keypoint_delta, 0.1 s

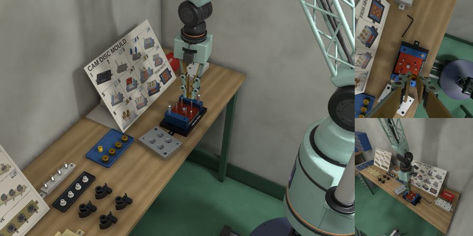R 58 961 1187, -2 100 -1, 95 2 -32, 15. Camera 1122, 1 68 73, 100 -1 0

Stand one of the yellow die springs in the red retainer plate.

R505547502512500504496500500
